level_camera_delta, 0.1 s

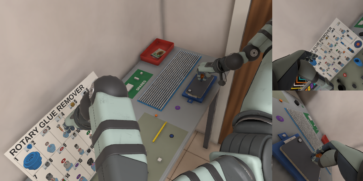R 221 819 849, -8 98 21, -82 -18 54, 0, tips 15 35 103, 21 44 106, 5 43 105, -9 36 47. L -196 548 391, 0 100 0, 84 0 -54, 81, tips 13 10 103, 18 -89 104, 3 -89 105, -11 -90 102. Base. Camera 879, -8 71 70, 99 11 0

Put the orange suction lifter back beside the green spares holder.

R498497500494500491500t499508497i498494498m500495497r500500500 L500500500500500500500 B500500500
